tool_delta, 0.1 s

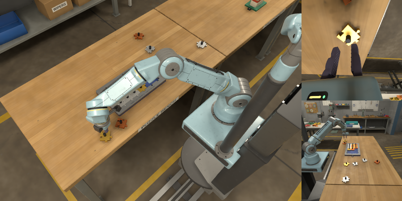R -201 985 479, 1 100 0, 87 -1 -50, 26. Base. Camera 1060, 1 84 55, 100 -1 0

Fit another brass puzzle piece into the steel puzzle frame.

R494500506500500500500 B500500500
